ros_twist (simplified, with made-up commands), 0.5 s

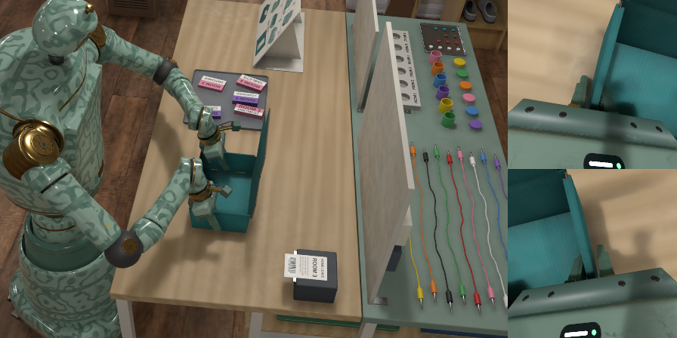R 511 -107 30, 39 -7 -92, -3 -100 7, 19. L 512 141 30, 39 7 -92, 2 -100 -7, 19. Base. Camera 611 -1272 1476, 0 70 -72, 100 7 6

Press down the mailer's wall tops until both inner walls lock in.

right_twist: {linear: {x: -0.001, y: 0.000, z: -0.023}, angular: {x: 0.00, y: -0.08, z: -0.01}}
right_gripper: {position: 0.018}
left_twist: {linear: {x: 0.001, y: 0.000, z: -0.024}, angular: {x: -0.01, y: -0.07, z: 0.01}}
left_gripper: {position: 0.018}
cmd_vel: {linear: {x: 0.000, y: 0.000}, angular: {z: 0.000}}
